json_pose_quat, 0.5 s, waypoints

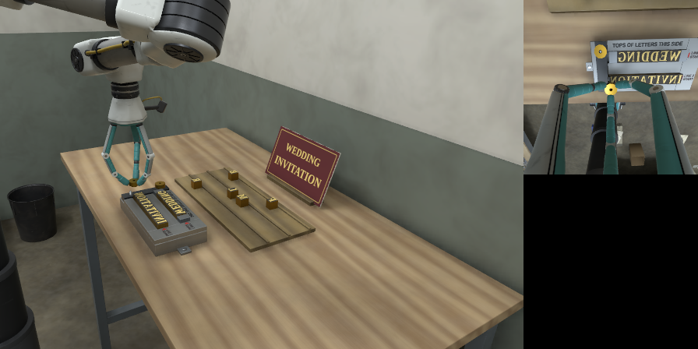R 347 -43 91, 0 0 -100, -52 -85 0, 21, tips 0 -16 199, 15 8 199, -15 8 199. Base. Camera 78 -1002 529, 51 76 -40, 84 -54 3
{"arm": {"position": [0.347, -0.043, 0.091], "rotation": [0.000, 0.963, -0.270, 0.003], "gripper": 0.021, "thumb": [0.000, -0.016, 0.199], "index": [0.015, 0.008, 0.199], "middle": [-0.015, 0.008, 0.199]}, "base": [0.000, 0.000, 0.000]}

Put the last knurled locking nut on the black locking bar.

{"arm": {"position": [0.328, -0.031, 0.079], "rotation": [-0.002, 0.996, -0.092, -0.002], "gripper": 0.006, "thumb": [0.000, -0.010, 0.197], "index": [0.005, 0.003, 0.196], "middle": [-0.006, 0.004, 0.195]}}
